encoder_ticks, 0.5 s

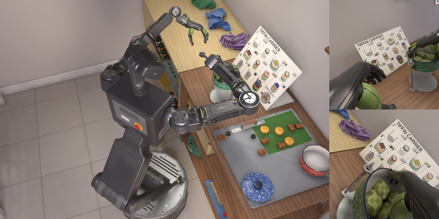R joints 101 45 -92 114 59 -91 83, 512 -193 992, 4 -6 -100, 96 -28 6, 96, tips 13 -10 121, 21 116 118, 4 112 120, -12 116 116, -27 112 97. L joints 81 16 -41 53 92 -83 -16, 607 39 1067, -23 -39 -89, -60 78 -19, 60, tips 15 -9 125, 21 -85 125, 4 -84 125, -12 -85 122, -27 -87 109. Torso joints 368. Base. Camera -630 -669 2286, 47 38 -80, 59 -81 -4
3195,2564,1000,3348,2717,1017,2996,96,13,-10,121,21,116,118,4,112,120,-12,116,116,-27,112,97,2965,2228,1577,2646,3099,1108,1871,60,15,-9,125,21,-85,125,4,-84,125,-12,-85,122,-27,-87,109,368,0,0,2048

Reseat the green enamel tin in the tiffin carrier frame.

3142,2568,946,3362,2643,1065,3045,96,15,-23,116,21,118,117,4,118,118,-12,119,115,-28,116,94,2967,2228,1577,2646,3099,1107,1873,60,15,-9,124,21,-85,125,4,-85,125,-12,-86,122,-27,-86,109,367,0,0,2048
